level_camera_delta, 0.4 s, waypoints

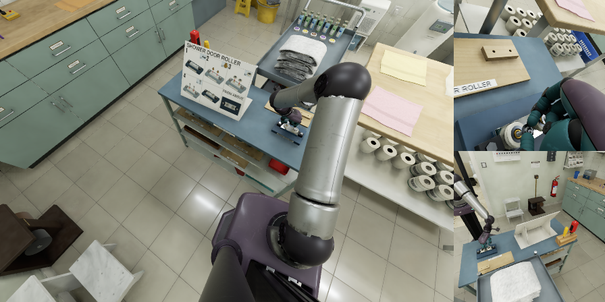R 329 734 523, 0 100 0, 100 0 9, 3, tips 18 33 107, 18 58 108, 6 44 65, -10 42 57, -22 41 52. Base. Camera 1580, 0 90 44, 100 0 0

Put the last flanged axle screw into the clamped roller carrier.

R500518500500501500497t500504498i501496498m500500501r500500500l500500500
